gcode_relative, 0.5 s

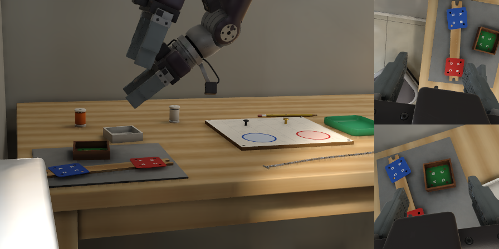R 634 5 124, 59 51 -63, 65 -76 -1, 86. L 532 124 220, 26 26 -93, 72 -70 0, 79. Camera -19 883 335, 50 -83 -24, -85 -52 3

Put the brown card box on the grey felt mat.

T1 G91 G1 X-2.8 Y-2.3 Z8.0
